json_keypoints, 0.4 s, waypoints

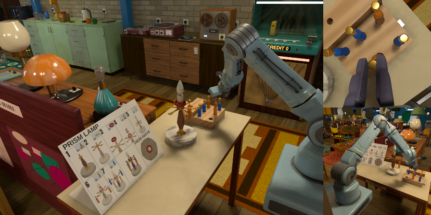R 575 -311 164, 49 -29 -82, -51 -86 0, 13. Camera 113 850 760, 52 -71 -47, -82 -56 -6
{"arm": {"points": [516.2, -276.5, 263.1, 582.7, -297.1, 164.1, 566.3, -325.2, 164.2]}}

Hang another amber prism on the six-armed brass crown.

{"arm": {"points": [509.8, -270.6, 338.5, 577.0, -283.7, 239.5, 570.5, -302.6, 239.6]}}
